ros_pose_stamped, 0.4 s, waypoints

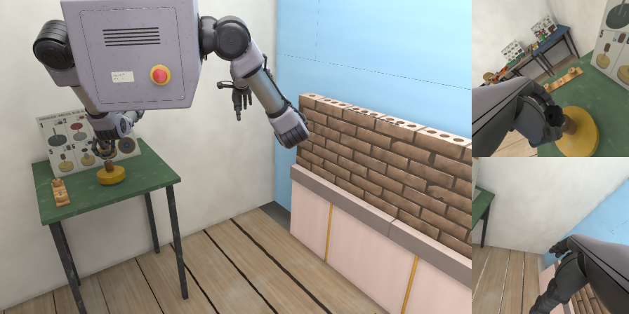R 446 -250 1159, 4 -1 -100, 100 -2 4, 96, tips 15 -12 123, 26 105 124, 5 106 125, -16 106 122, -40 102 103. L 478 340 998, 0 0 -100, 61 -79 0, 41, tips 15 -19 124, 23 -74 125, 5 -75 125, -12 -43 55, -28 -40 51. Base. Camera -888 -205 1607, 90 -2 -44, -4 -100 -4
right_pose: {position: {x: 0.4461, y: -0.2500, z: 1.1593}, orientation: {x: 0.713, y: 0.700, z: 0.010, w: 0.018}}
right_gripper: {position: 0.0960}
right_thumb: {thumb_x: 0.0150, thumb_y: -0.0120, thumb_z: 0.1231}
right_index: {index_x: 0.0259, index_y: 0.1054, index_z: 0.1244}
right_middle: {middle_x: 0.0050, middle_y: 0.1063, middle_z: 0.1253}
right_ring: {ring_x: -0.0161, ring_y: 0.1062, ring_z: 0.1217}
right_little: {little_x: -0.0397, little_y: 0.1020, little_z: 0.1032}
left_pose: {position: {x: 0.4783, y: 0.3404, z: 0.9977}, orientation: {x: -0.947, y: -0.321, z: 0.001, w: 0.000}}
left_gripper: {position: 0.0410}
left_thumb: {thumb_x: 0.0146, thumb_y: -0.0189, thumb_z: 0.1242}
left_index: {index_x: 0.0230, index_y: -0.0745, index_z: 0.1252}
left_middle: {middle_x: 0.0050, middle_y: -0.0753, middle_z: 0.1249}
left_ring: {ring_x: -0.0118, ring_y: -0.0434, ring_z: 0.0552}
left_little: {little_x: -0.0278, little_y: -0.0403, little_z: 0.0510}
base: {forward: 0.0000, left: 0.0000, turn_left: 0.000}

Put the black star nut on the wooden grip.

left_pose: {position: {x: 0.4805, y: 0.3401, z: 0.9900}, orientation: {x: -0.947, y: -0.321, z: 0.001, w: 0.000}}
left_gripper: {position: 0.0265}
left_thumb: {thumb_x: 0.0196, thumb_y: -0.0607, thumb_z: 0.1080}
left_index: {index_x: 0.0210, index_y: -0.0518, index_z: 0.1193}
left_middle: {middle_x: 0.0050, middle_y: -0.0526, middle_z: 0.1169}
left_ring: {ring_x: -0.0116, ring_y: -0.0435, ring_z: 0.0552}
left_little: {little_x: -0.0274, little_y: -0.0396, little_z: 0.0515}
